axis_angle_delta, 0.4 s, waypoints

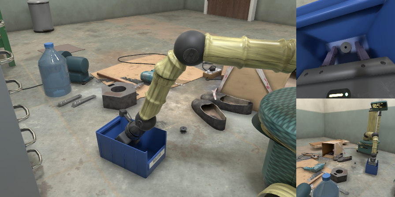R 586 416 30, 60 24 -76, 37 -93 0, 53. Camera -181 772 675, 74 -49 -46, -56 -83 -2

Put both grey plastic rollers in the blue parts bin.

position: -0.2 -0.9 11.0; rotation: -0.36 0.93 0.02 4.1; gripper: 6.8
